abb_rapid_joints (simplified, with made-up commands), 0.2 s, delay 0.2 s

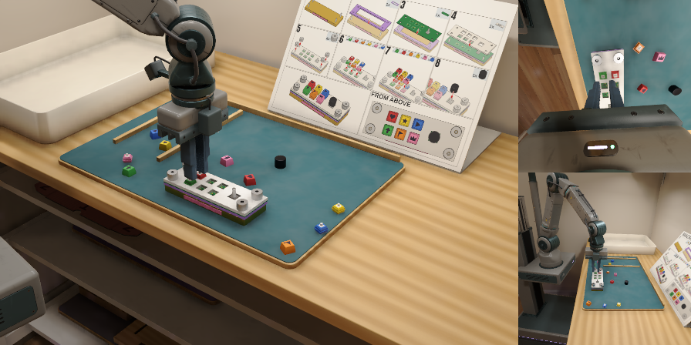R joints 11 14 -21 116 6 53 46, 423 -203 847, -1 0 -100, 99 15 -1, 16. Torso joints 345. Camera -167 -991 1428, 58 63 -52, 73 -68 0
MoveAbsJ [10.6,13.5,-21.2,115.5,6.1,52.5,46.2], v10, fine, tool0;
g_MoveTo 15.9;
Set_torso [344.8];

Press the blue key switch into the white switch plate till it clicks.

MoveAbsJ [18.4,24.8,-23.7,99.0,11.0,58.8,44.1], v400, fine, tool0;
